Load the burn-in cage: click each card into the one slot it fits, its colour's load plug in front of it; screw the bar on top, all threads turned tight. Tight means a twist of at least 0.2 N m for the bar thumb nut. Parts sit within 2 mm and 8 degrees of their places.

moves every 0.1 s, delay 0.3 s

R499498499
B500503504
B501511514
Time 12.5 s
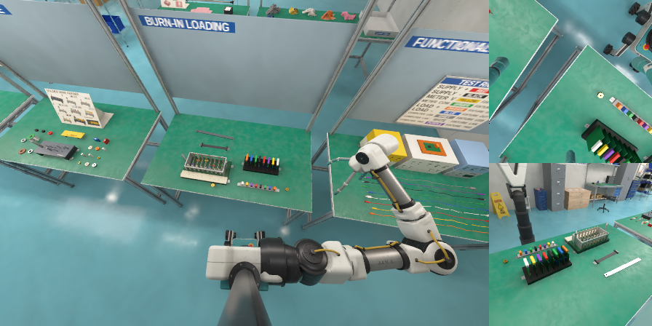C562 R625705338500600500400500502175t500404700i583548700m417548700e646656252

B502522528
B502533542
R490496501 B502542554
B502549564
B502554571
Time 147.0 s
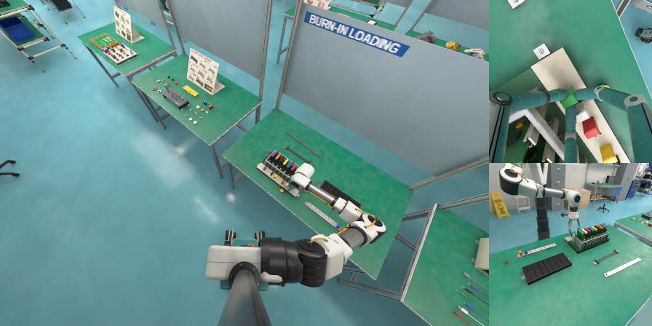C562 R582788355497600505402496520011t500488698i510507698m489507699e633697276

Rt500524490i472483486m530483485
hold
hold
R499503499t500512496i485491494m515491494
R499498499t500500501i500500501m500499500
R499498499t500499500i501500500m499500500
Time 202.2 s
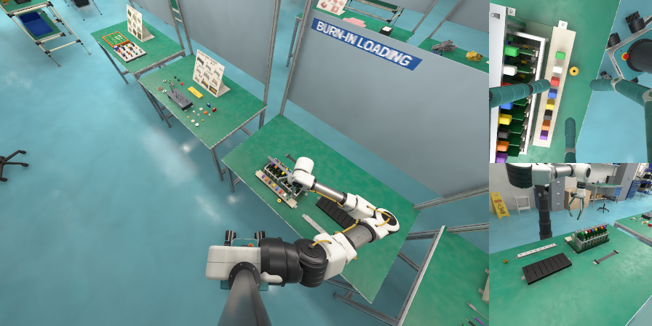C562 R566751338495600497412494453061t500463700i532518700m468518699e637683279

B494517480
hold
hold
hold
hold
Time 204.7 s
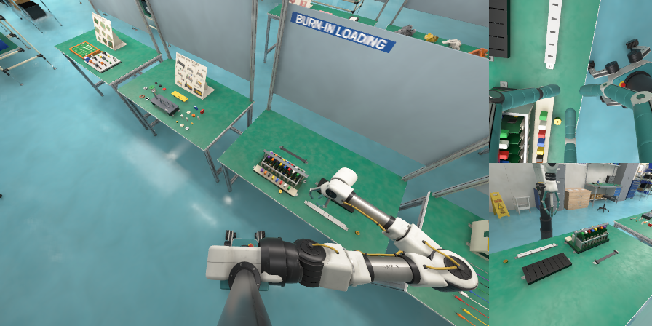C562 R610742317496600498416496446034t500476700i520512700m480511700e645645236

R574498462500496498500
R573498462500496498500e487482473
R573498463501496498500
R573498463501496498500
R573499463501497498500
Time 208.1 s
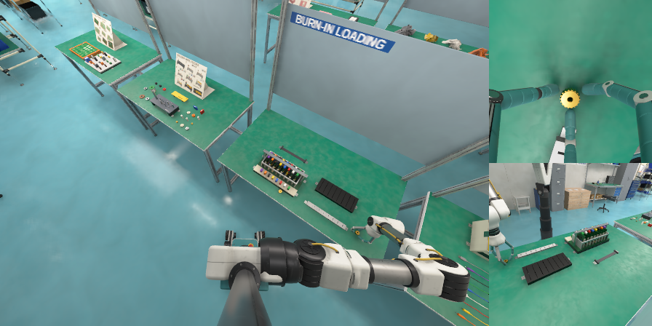C562 R684799282500600500424500435033t500477699i520512699m480511700e645654237

Rt500505500i496498500m505497500
Rt500501500i499500500m502499500
Rt500506497i492495497m509495496
Rt500513495i484491493m517490492
Rt500517494i479488491m522487490
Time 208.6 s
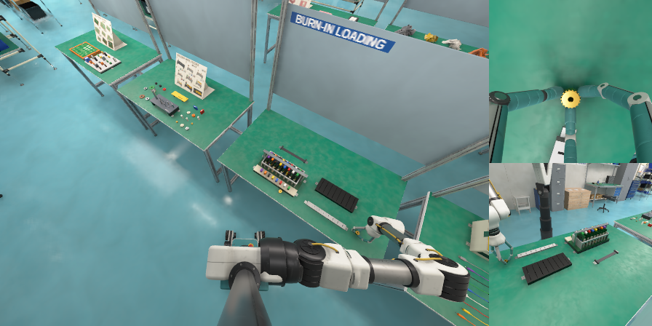C562 R684799282500600500424500435022t500483700i516509700m486508701e645654237

R498497499
R498488499t500511497i486492495m514491495
R498476499
R499457499m514491494e496484478
R498441499m515491494e493476471
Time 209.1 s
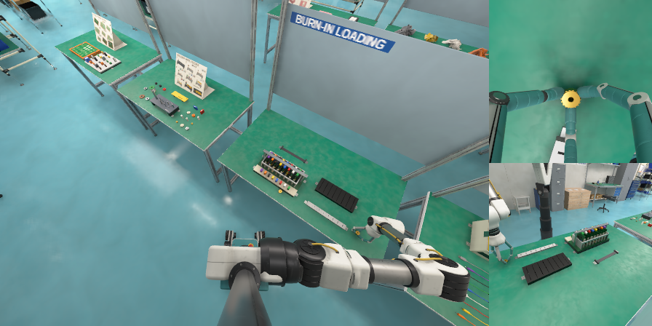C562 R684798282500600500424500435019t500484699i515508699m487508699e645653237

R498426499e490471466
R498418499e488469467
R498415499t500512496i484491494m517490493e486470468
R496417501500499501500t500514495i482489493m519489492e487477472
R489430509500496501500t500516495i480488492m521487491
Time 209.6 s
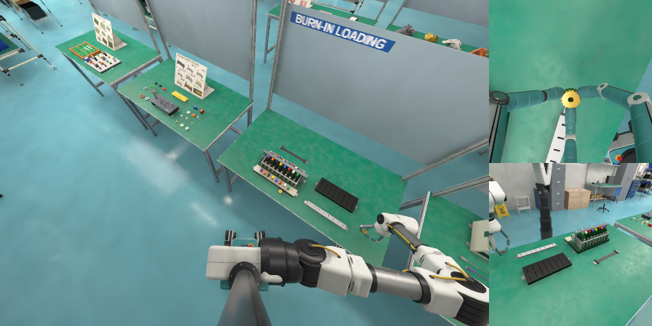C562 R684773282501600500424501435019t500484699i514508699m487508700e641640224

R480446519500493501500
R467467535499487501500t500515495
R456483548499482500500t500512496i483490493m518489492
R446494558499477500500t500510497i486492495m515491494
R442498562500476500500
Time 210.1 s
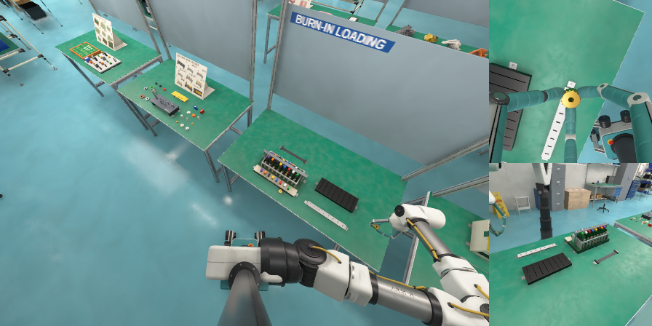C562 R679746288500600501429501430019t500485699i514508699m487508699e637632215

R440499563500475501500
R440499564500475501500
R440499564500475500500
R439499564501475500500
R439499563501475500500
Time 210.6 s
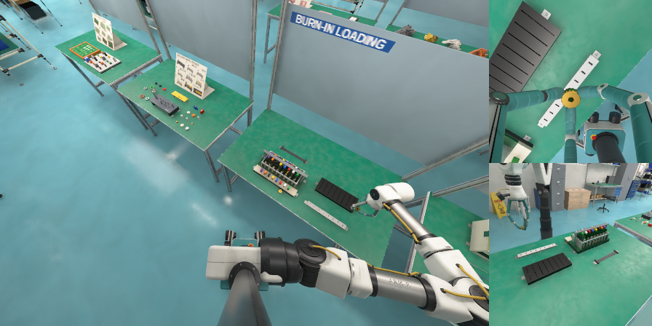C562 R655744313500600500458500409019t500484699i515509699m487508699e642640227

R439498563501475501500
R440498563500476500500
R440498563500476500500
R441499562500476500500e487546568
R443499559501477500500e482538566
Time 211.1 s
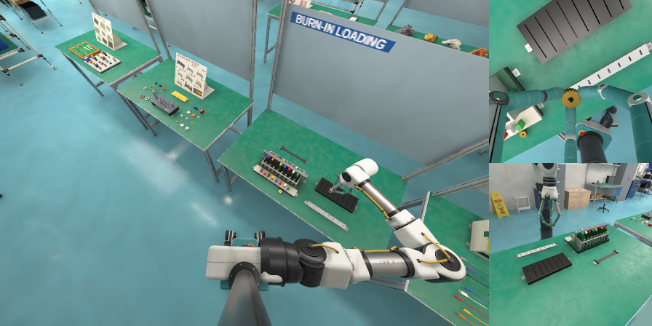C562 R629744341500600500494500400019t500484699i514508699m487508699e645659251

R451500550501480500500
R461502539501484500500
R475508524501489500500
R486514513
R494513504
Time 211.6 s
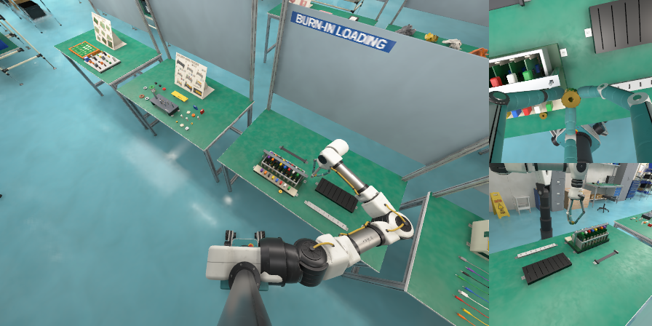C562 R606745364500600500526500403019t500484699i514508699m487508699e638676278

hold
hold
hold
hold
hold
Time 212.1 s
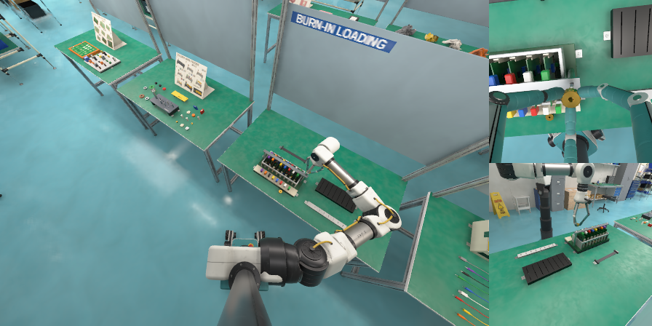C562 R603749368500600500531500405019t500484699i514508699m487508699e636679281

hold
R500499498
hold
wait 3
R498504498
R498511498
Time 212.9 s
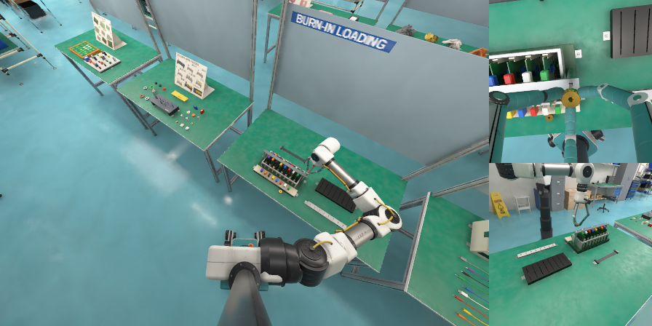C562 R603750367499600500531501405019t500484699i514508699m487508699e636679281

R498517498t500510497i485492494m515490493
R498519499
R498516499500500499500
R498512500
R498507499
hold
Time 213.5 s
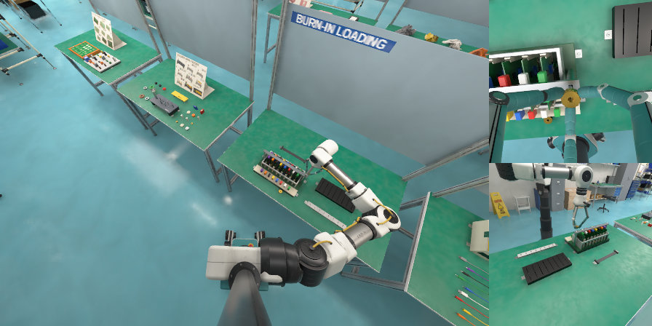C562 R603756367500600500531500405019t500484699i514509699m487507699e636681281

hold
hold
R499499499500506500500i486491495m515491494
R499501499500513500500
R499504499500523500500
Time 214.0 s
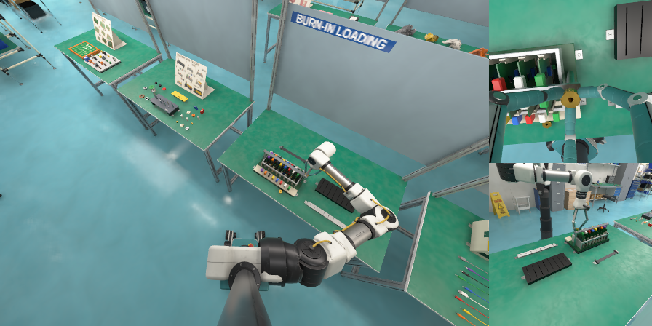C562 R603758367500600500531500405019t500484699i514509699m486507699e636682281

R499505500500533500500
R499504500500547500500
R499501500500559500500
R500499499500566500500
R500499499500569500500t500512496i483491493m517489493
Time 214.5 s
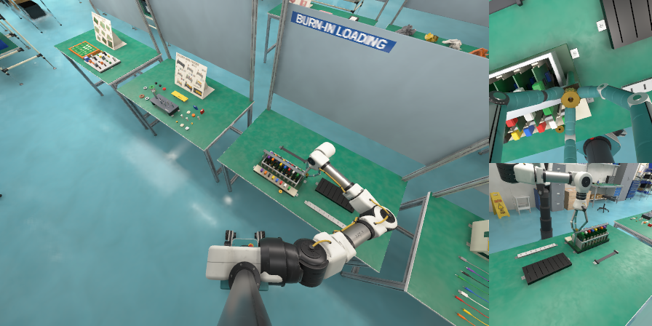C562 R603760367500600500493500400019t500484699i515508699m487508699e635683281

R500499499500569500500t500514496i481490492m519488492e500502499
R500499499500569500500t500515495i479488491m521487491
R500499499500569500500
R501499499500570500500
R501499499500570500500
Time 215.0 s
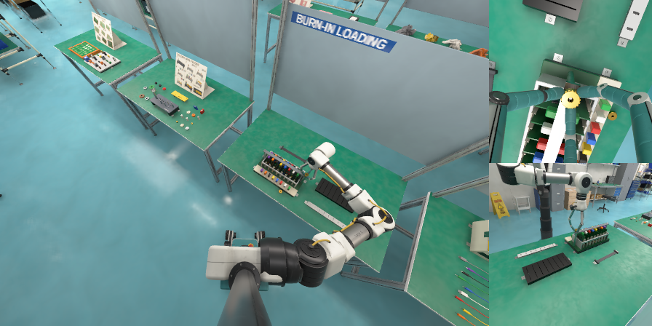C562 R604760368500600500412500452019t500484699i514508699m487508699e635685281

R501499498500570500500
R500499498500569500500
R500499498500569500500m520485491
R500499498500569500500
R500499497500570500500e499504498
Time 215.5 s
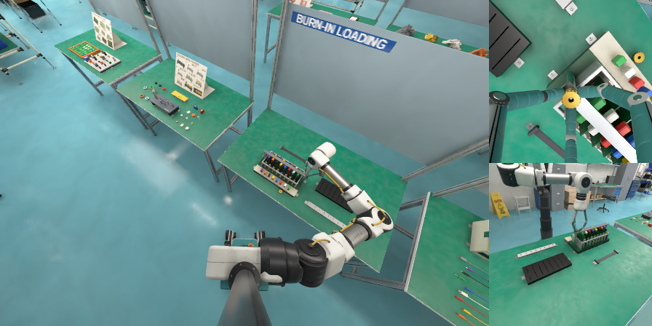C562 R604760368500600500414500551019t500485698i514508699m487508699e635687280

R500499497500570500500
R500499497500569500500
R500499497500569500500
R499499497500569500500
R499499497500570500500
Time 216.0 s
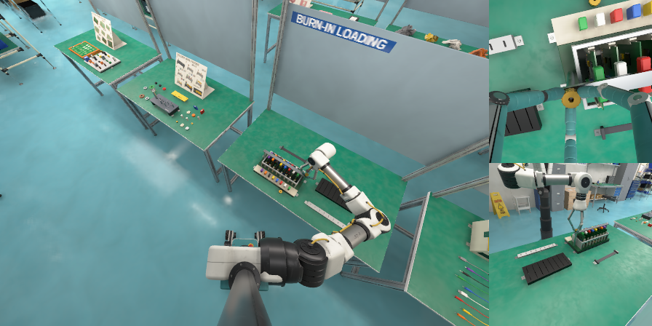C562 R604761367500600501500499600018t500485699i515508699m487508699e634690279

R498499497500570500500e498506500
R498499497500570500500i478489491
R498499498500569500500
R498499498500569500500
R498499498500569500500
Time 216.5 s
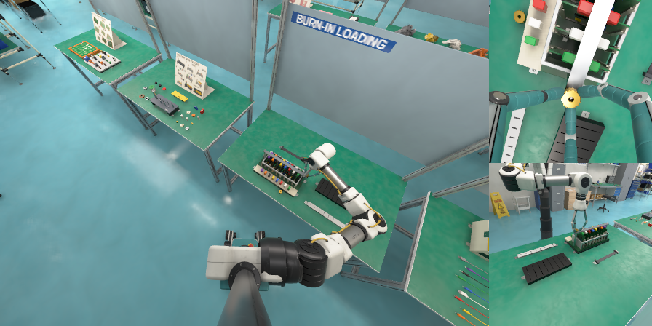C562 R604760367500600500586500550018t500484699i515508699m488508699e633693279

R498499498500569500500
R498499499500566500500
R498499499500547500500
hold
hold
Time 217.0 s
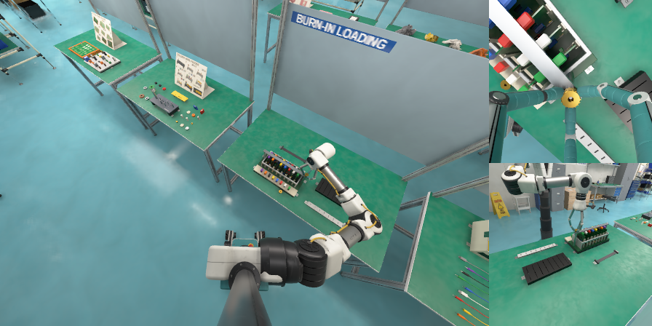C562 R604760367500600500588500453019t500484699i515508699m487507699e630698279

hold
Rt500512497i481492493m516488493
Rt500507498i488495496m510492496
R499498498500498500500t500503499i496498499m503497499
R499498498500496500500t500500499i501500500m500501500
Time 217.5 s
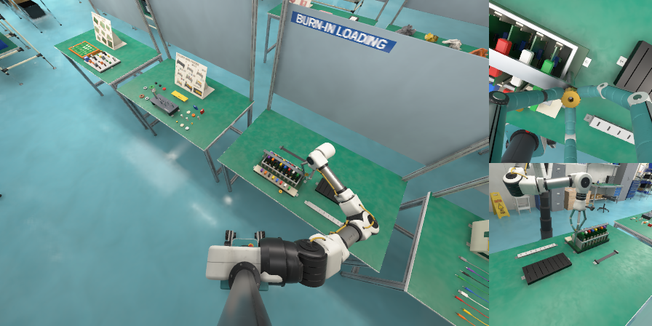C562 R603760367500600500576500435019t500484699i515508699m487507699e629699280

R499499498500494500500t500499500m499501500e503495499
R499499499500492500500t500499500i501501500m499501500
R499498499500489500500t500498500i501501500m498501500
R499499499500483500500t500496500i503502500m497502500
R499499499500466500500t500497500m497502500
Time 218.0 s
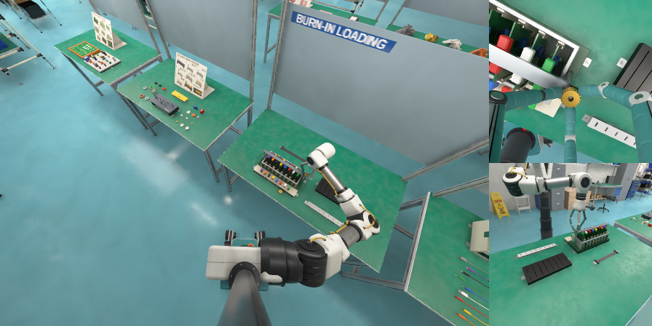C562 R603760367500600500580500440023t500481699i517509699m486508699e630698280

R499498499500447500500m496503500
R500498499500434500500t500499500i501501500m497502500
R500498499500429500500
R500498499500429500500
R500498499500428500500
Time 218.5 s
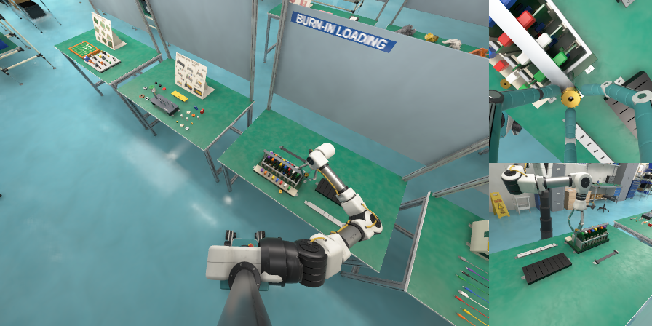C562 R603760367500600500600500492032t500478699i520511699m481511699e631696280

R499498500500428500500
R499499500500428500500e504489500
R499498500500428500500
R499498499500428500500
R499499499500428500500
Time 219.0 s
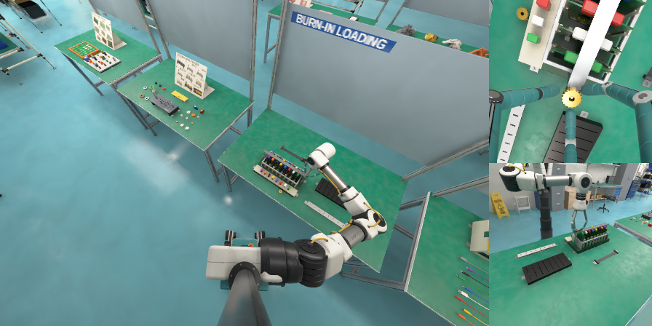C562 R604760367500600500555500584033t500477699i520511699m480512699e633692280

R498499500500428500500
R498499500500428500500
R498498500500428500500
R499498499500428499500
R499498499500428499500
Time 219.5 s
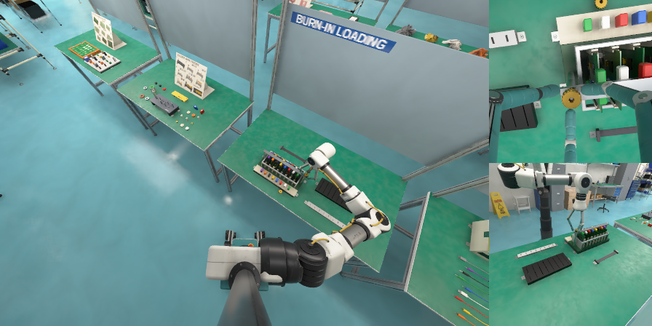C562 R604761368500600500452500588033t500477699i520511699m480512699e634689280

R498498499500428500500
R498499499500428500500
R499499498500428500500e503491500
R499499498500428500500
R499498499500428500500
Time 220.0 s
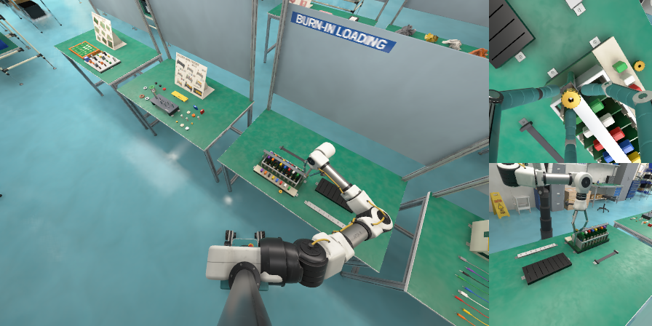C562 R603761368500600500400500500033t500477699i520511699m480512699e634687281

R498498499500428500500
R499498499500428499500
R499498498501428500500
R499498498500428500500
R499499499500432500500
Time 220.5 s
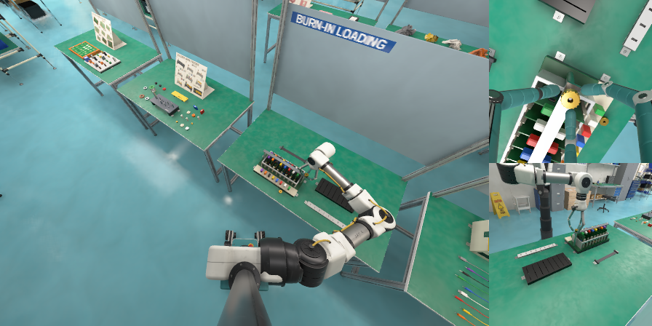C562 R603761367500600500453500412033t500477699i520511699m480512699e635684281

R499499499500452500500
hold
hold
hold
hold
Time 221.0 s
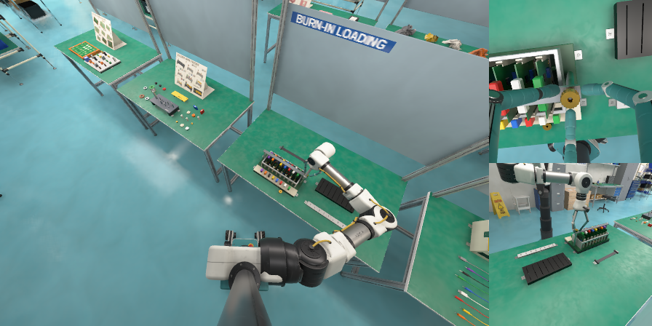C562 R604761367500600500534500406033t500477699i520511699m480512699e635683281

Rt500502500i498499500m502499500
Rt500504500i496498500m504498500
Rm504498500
Rt500504500i496498500m504497500
Rt500504500i496498500m504497500
Rt500499500i496498500m504498500
Rt500500501i500499500m501500500
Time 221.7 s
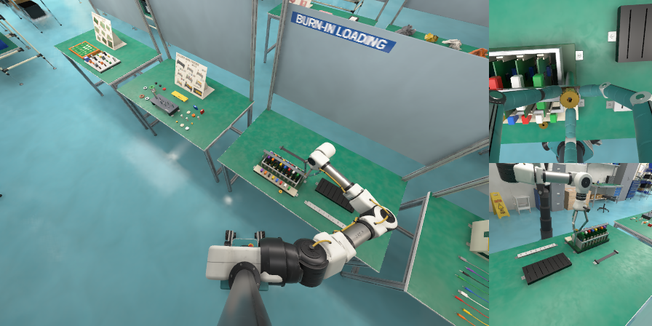C562 R604761367500600500535500406025t500481699i516510699m484510699e635683281

Rt500507498i493496497m508495497
Rt500514496i485491494m516491494
Rt500517494i479488492m521488491
R499498499500502500500
R499498499500513500500i480489492
R499498499500528500500
R499498499500546499500t500515495
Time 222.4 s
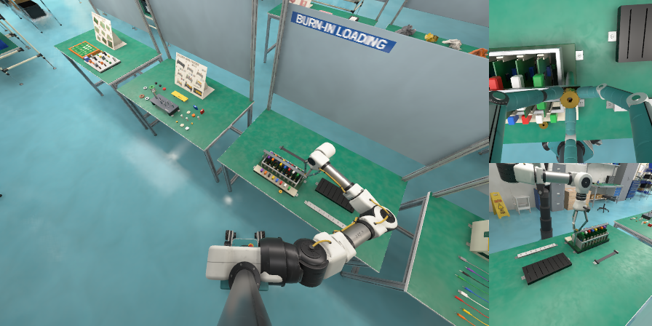C562 R604761367500600500535500406019t500483699i513507699m487508699e635683281

R499498499500559499500e500501499
R499498499501567500500
R499499500501571500500
R499499500500572500500
R499499500500572500500
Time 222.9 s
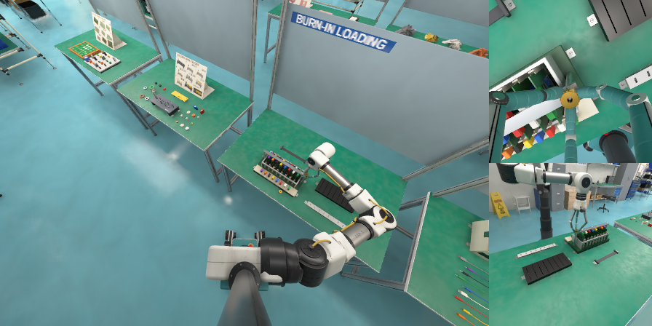C562 R603761367500600500470500405019t500484699i513508699m487508699e635683281

R499499500500571500500
R499498499500571500500
R499498499500571500500
R499499499500572500500e499503500
R499499499500572500500
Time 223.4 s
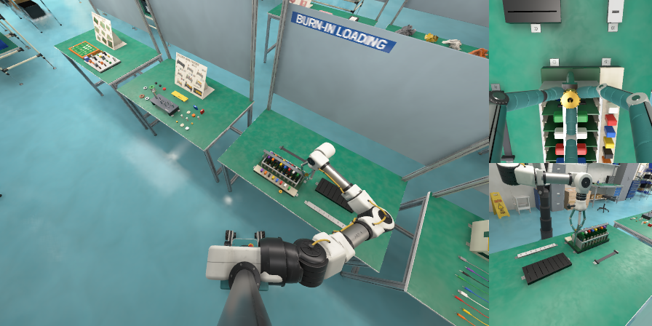C562 R603761368500600500402500481019t500484699i513508699m487509699e635686281

R499498499500572500500t500514495i479490491m520486491
R499498499500571500500
R499498499500571500500
R499498499500571500500
R499498499500572500500
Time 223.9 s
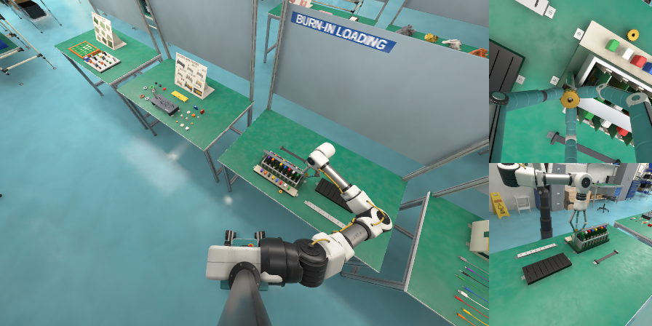C562 R603761368500600500436500577019t500484699i513508699m487508699e634688280

R499498498500572500500
R499498498500572500500e499505499
R499498498500571500500
R499498499500571500500
R499498499500571500500
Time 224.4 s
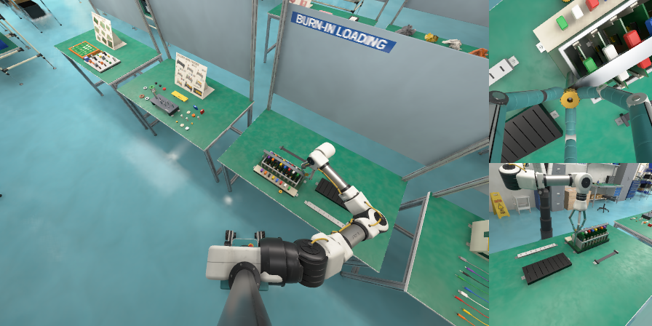C562 R603761367500600500536500593019t500484698i513508699m487508699e633691280

R499498499500572500500
R498498499500572500500m521488491
R498498499500572500500
R498498499500571500500
R498498499500568499500e496509499
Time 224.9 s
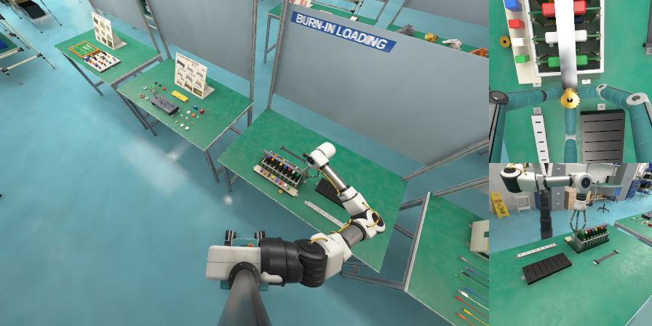C562 R604761367500600500599500513019t500484699i513508699m487508699e631695280

R498498499500548499500
hold
R499498499501508500500
hold
hold
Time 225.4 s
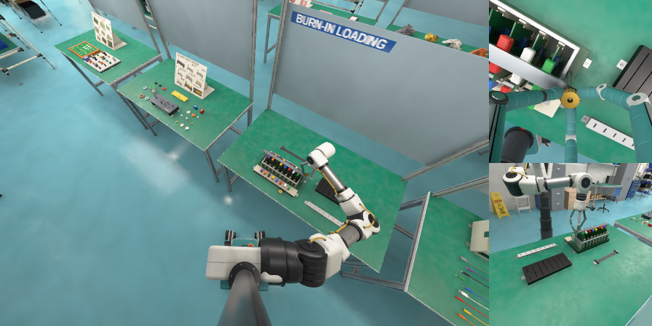C562 R603761367500600500576500435019t500484698i513508699m487508699e629699280

R499498499500498500500t500510497i484492494m516490494
R499498499500496500500t500503499i495497498m505497498
R499498499500494500500t500499500i501500500m499500500
R499498499500492500500t500499500i501501500m499501500
R498498499500488500500t500499500i501501500m499501500
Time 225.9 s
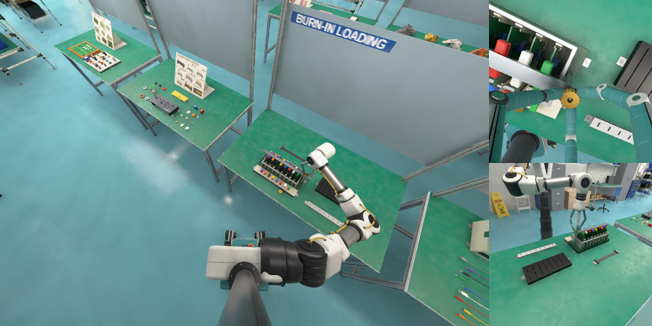C562 R603761367500600500577500436020t500483699i513508699m487508699e630698280

R498498499500482500500t500498500i502501500m499501500
R499499499500465500500t500496500i503501500m497502500
R499499499500448500500t500498500m498502500
R499499499500435499500t500499500i503501500m497502500
R499498499500430499500t500499501
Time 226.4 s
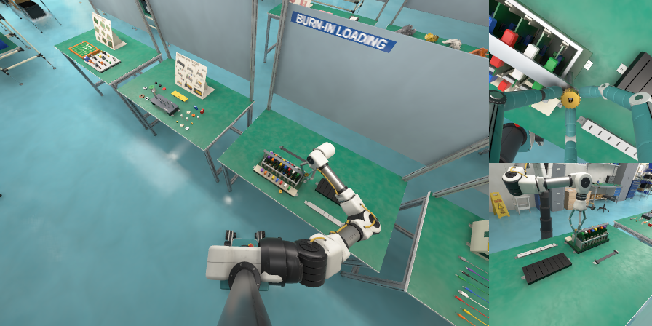C562 R603760367500600500590500455027t500480699i516510699m483510700e630697280

R498498499500428500500t500498501i502501500m498500500
R499498499500428500500
R499499499500428500500e505488500
R499499499500428500500
R499498499500428500500
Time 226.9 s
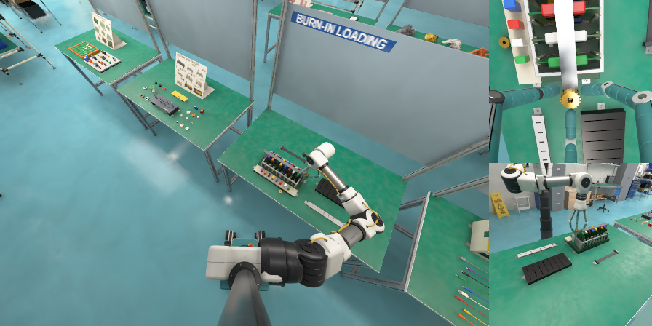C562 R603760368500600500585500553033t500477700i520512699m480512700e632694280

R499498499500428500500
R499498499500428500500
R498499499500427500500
R499499499500428500500
R499498499500428499500
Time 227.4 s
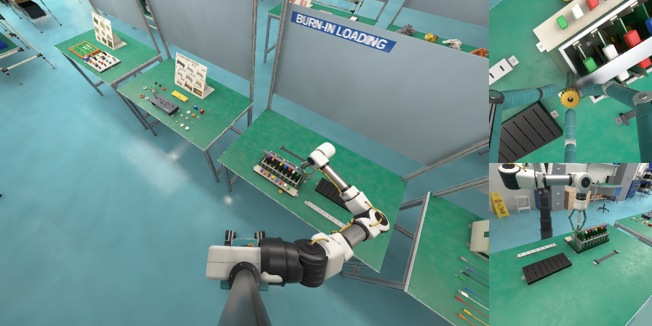C562 R603760368500600500494500600034t500477700i520512699m480512700e633690280

R499499499500428499500
R499498499500428499500
R499498499500428500500e503491500
R499498499500428500500
R499499498500428500500
